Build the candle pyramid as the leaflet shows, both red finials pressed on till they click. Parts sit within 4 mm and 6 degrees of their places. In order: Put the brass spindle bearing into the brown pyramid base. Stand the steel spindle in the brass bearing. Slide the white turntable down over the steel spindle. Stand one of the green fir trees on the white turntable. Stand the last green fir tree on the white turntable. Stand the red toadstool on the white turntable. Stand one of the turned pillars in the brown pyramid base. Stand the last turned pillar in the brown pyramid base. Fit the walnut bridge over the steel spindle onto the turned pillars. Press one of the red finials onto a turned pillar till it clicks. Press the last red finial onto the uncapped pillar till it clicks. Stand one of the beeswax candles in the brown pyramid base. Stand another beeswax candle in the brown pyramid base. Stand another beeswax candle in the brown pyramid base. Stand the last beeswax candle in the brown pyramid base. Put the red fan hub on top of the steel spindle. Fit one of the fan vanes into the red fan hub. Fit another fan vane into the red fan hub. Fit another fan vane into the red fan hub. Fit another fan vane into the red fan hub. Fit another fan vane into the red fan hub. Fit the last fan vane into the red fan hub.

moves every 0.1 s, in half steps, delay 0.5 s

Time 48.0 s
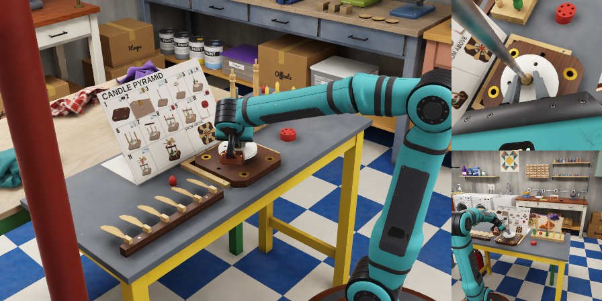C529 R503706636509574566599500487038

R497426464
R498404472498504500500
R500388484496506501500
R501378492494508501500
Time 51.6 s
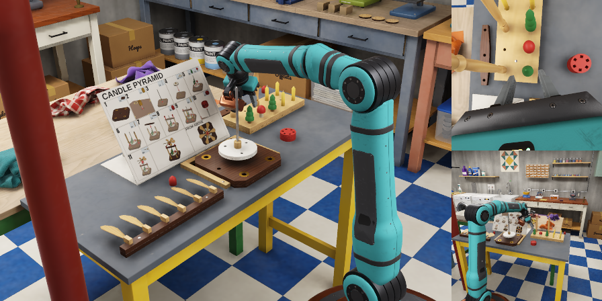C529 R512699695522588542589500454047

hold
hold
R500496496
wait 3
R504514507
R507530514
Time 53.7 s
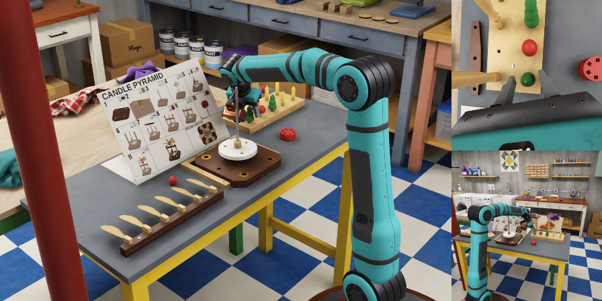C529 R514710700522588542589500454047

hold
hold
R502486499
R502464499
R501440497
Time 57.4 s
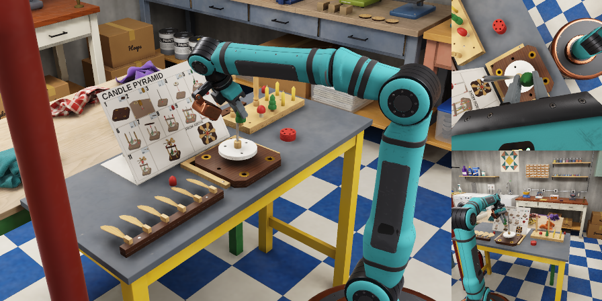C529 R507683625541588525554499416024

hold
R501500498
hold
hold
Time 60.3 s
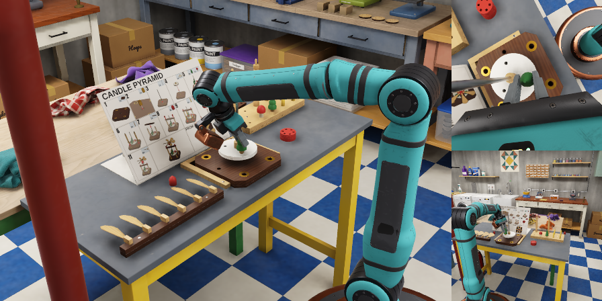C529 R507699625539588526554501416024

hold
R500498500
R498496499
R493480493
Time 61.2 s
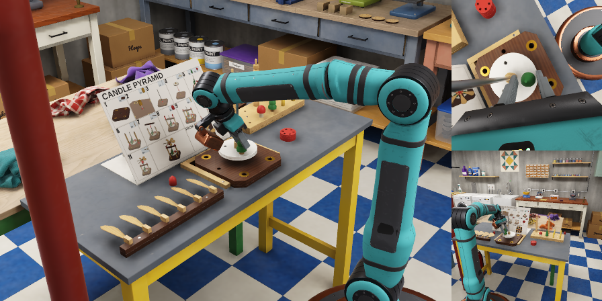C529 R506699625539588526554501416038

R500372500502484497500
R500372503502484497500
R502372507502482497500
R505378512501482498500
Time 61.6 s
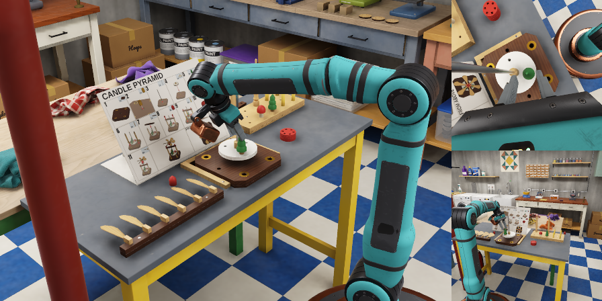C529 R503687623538588527556501417038

R512404532497480503500
R519436553493478507503
R527484578487478513500
R534520591484480515500
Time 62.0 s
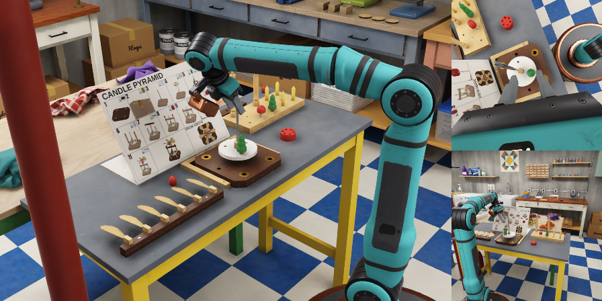C529 R503664623537587532564501424038

R536548599479482516500
R536558600479482515500
R535562600480482516500
R536562600481482514503
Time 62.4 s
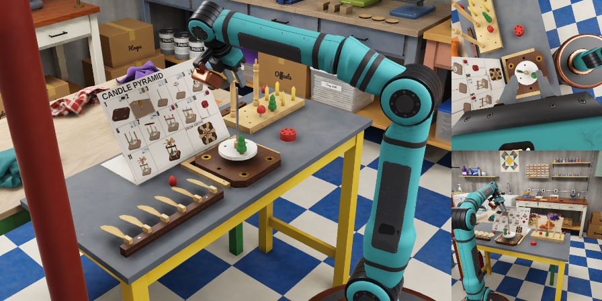C529 R505648630530589534574501433041

R537562599485482510500
R538560599492484505500
R539560603501484502500
R541558603510484497500
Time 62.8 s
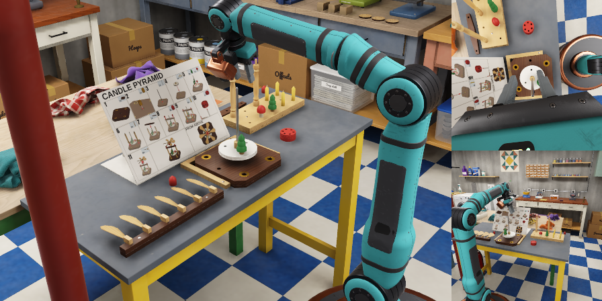C529 R511657648517596524581500442041

R542558607520482491500
R541558607527482486503
R540556609533482485500
R539556610535484485500
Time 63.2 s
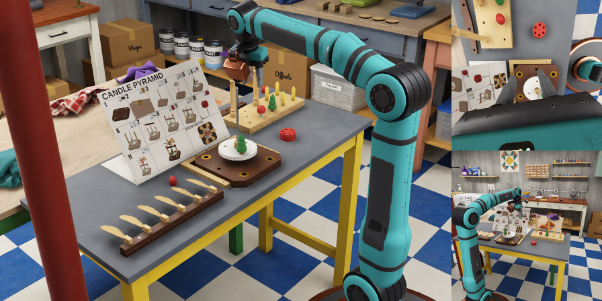C529 R518670669509598517588500452044

R538556610536484488500
R537556606536484489500
R531554591533484491500
R526550574527486493500
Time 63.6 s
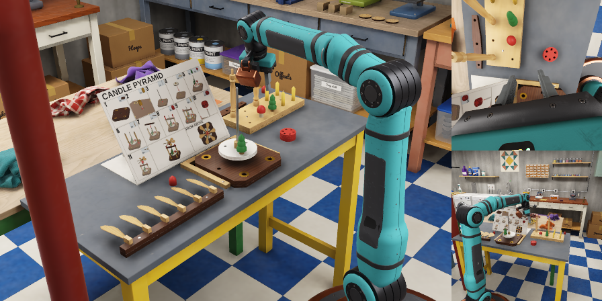C529 R525680686512595529592500461047

R516540547519488494500
R509530527512492497500
R502520510508494498500
R500512502
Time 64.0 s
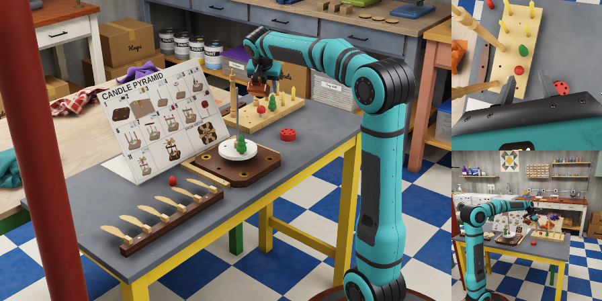C529 R532691707515586549596500471047

R500506500
hold
hold
hold
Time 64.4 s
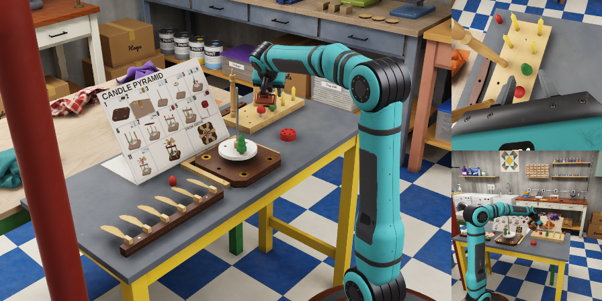C529 R535698716514580559597500477047

hold
hold
R499496496
hold
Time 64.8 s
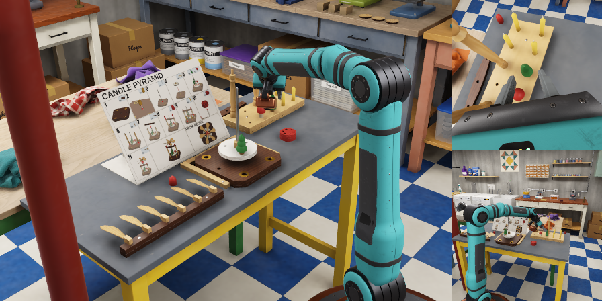C529 R535700716513579560598500478047

R499496496
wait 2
R500510510
R503524522
R504536530
R506534527
R507526521
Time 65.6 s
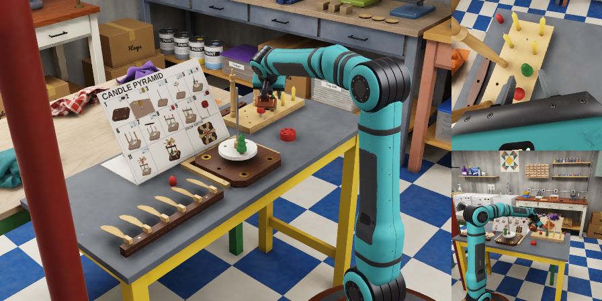C529 R535700716513579560598500479047

R505520515
R502514510
R501506504
R500500502
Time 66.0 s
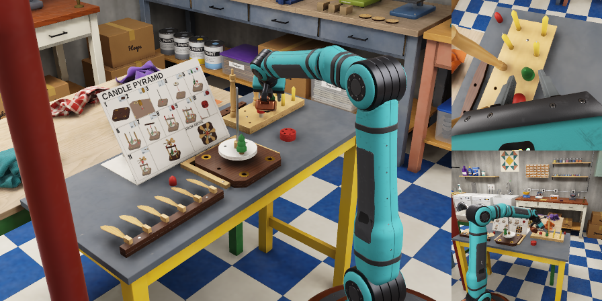C529 R535706721513579560598500478047

hold
R502498498500500500460
R499498496500500500460
R499496496500500500461
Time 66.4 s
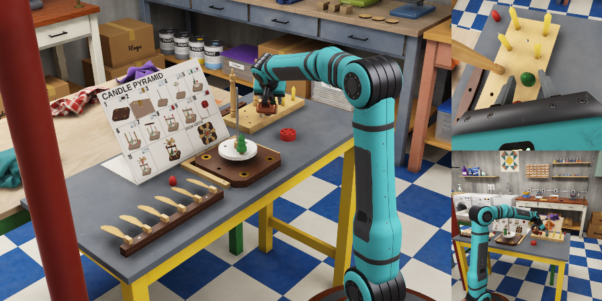C529 R536709724513579560598500478047

R500496498
R500484498
R500464498
R499450496500502502500
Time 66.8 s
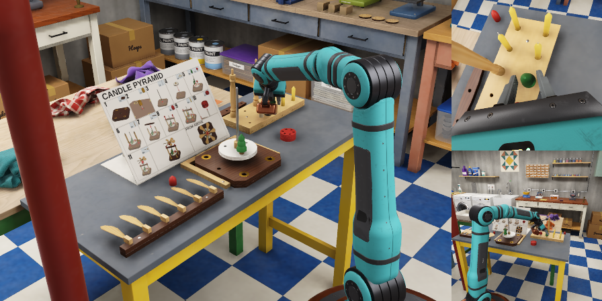C529 R536709724513579560598500478025

R501450496500506502500
R497452484500510500500
R486446468501514498500
R473440441502520500500
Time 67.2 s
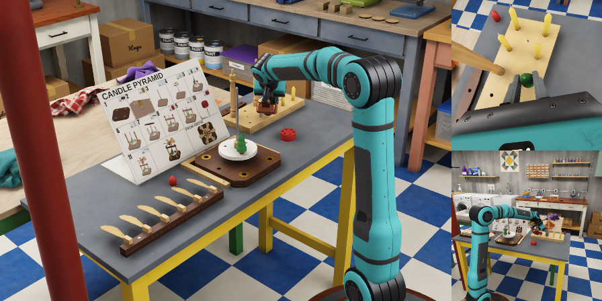C529 R536707724513579560598500478024

R461436418500524500500
R455438403500526500500
R450440397500526500500
R448444394500526500500
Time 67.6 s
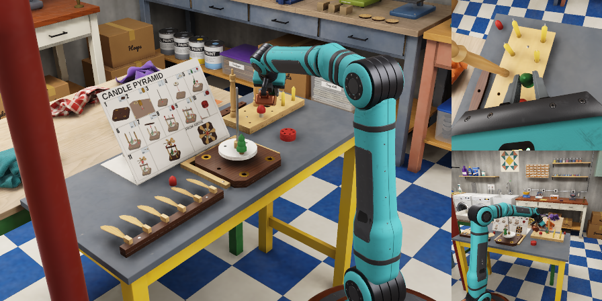C529 R535698721516579559596500473024

R449444392498526501500
R449444391497528499500
R450444393497528499500
R448444393500528500500
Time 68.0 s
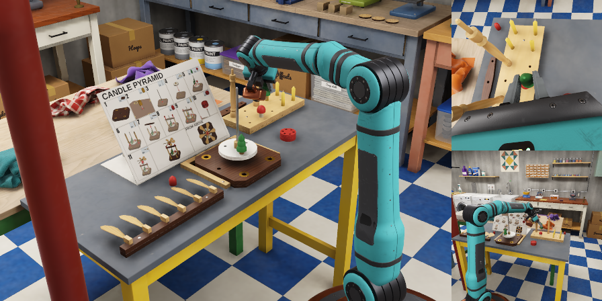C529 R527687706525579556591500459024

R449444392500526500500
R447444392500526500500
R449444392497526500500
R449444393497528500500
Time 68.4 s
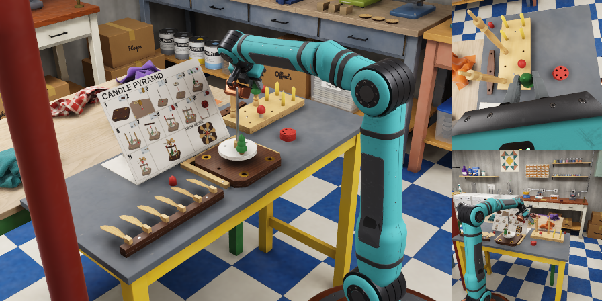C529 R518677686535579551583500444024

R449444394497528500500
R450454393500530500500
R450472394500532500500
R457506406498534499500
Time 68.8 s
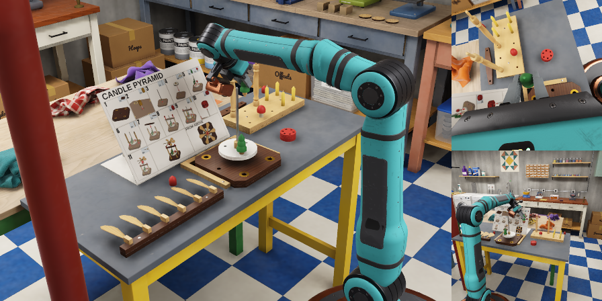C529 R508667667542579545573501431024

R467550429498534499500
R482588455498534499500
R493614475497532501500
R499618488499526502500
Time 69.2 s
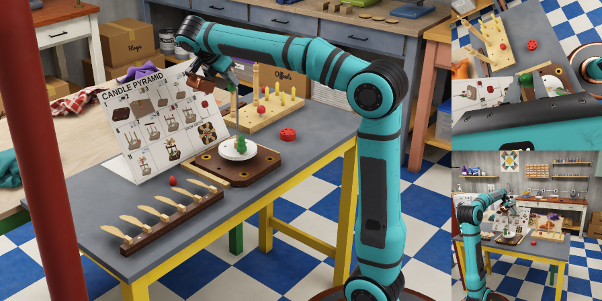C529 R499659647549579537559501419024

R502606495499520502500
R504582495499514502500
R503558497499508502500
R503538499
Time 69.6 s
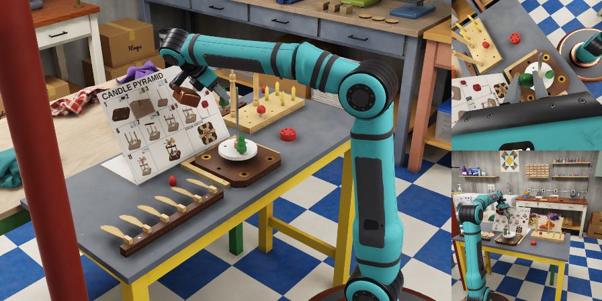C529 R494672637557578525540500409024

R500522500
R502512501500500500500
hold
hold
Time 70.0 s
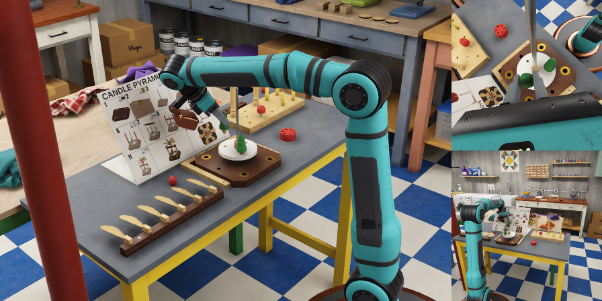C529 R494690636559579519530500405024

hold
hold
hold
hold
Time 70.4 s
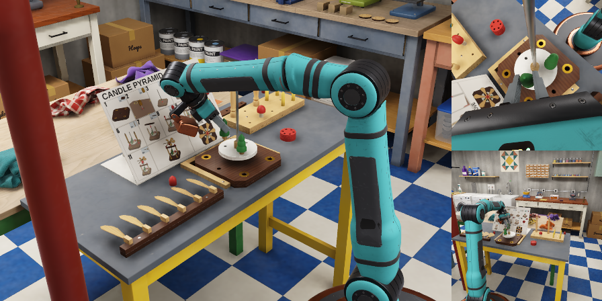C529 R494692637559579519530500405024

R504498501
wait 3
R503512499
R503524497
R503528497
R503520499
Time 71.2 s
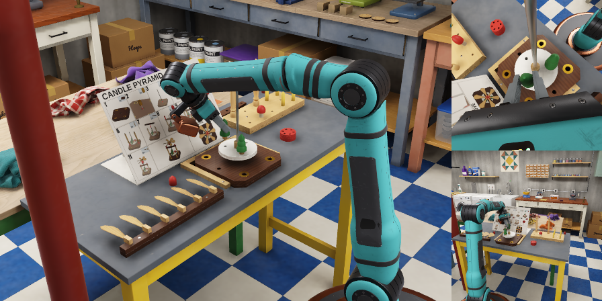C529 R494692637559579519530500405024

R503514499
R500512500
hold
hold
R504500499
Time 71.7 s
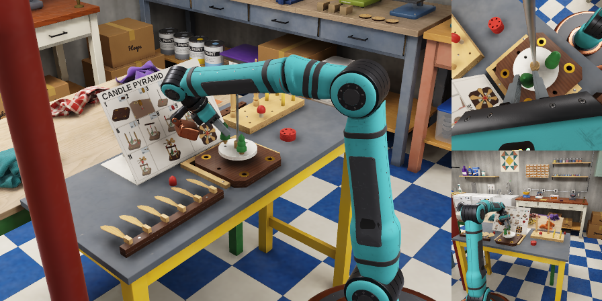C529 R494697637559579519530500405024

hold
hold
hold
R503498499502502501500
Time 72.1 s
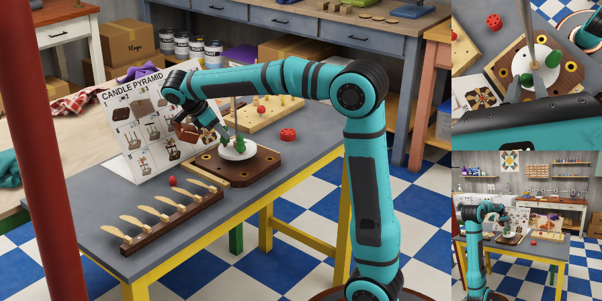C529 R494698637559579519530500405024

hold
R503502499
R500504500
R500504500
